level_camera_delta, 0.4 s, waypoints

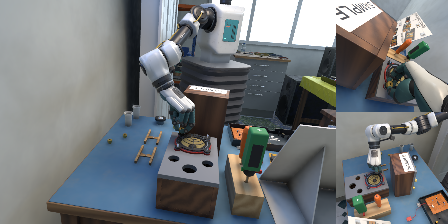R 62 317 672, -1 100 0, 90 1 -43, 6, tips 13 39 122, 24 62 125, 6 58 123, -10 40 61, -21 40 55. Base. Camera 456, 2 36 93, 100 -7 0

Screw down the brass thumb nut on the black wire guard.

R502500502500583500494t505520491i498486495m500492496r500501496l500500497 B500500500
